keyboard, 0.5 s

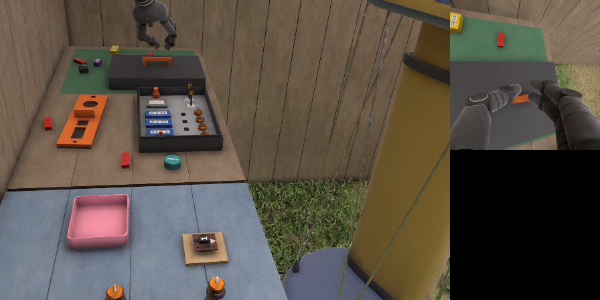R -182 491 1490, 22 86 47, 97 -25 0, 14, tips 0 -19 176, 15 18 179, -15 18 178. Base. Camera 1412, 4 52 85, 100 -7 0

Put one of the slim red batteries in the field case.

> a50 f17 w114 i13 q15 l2
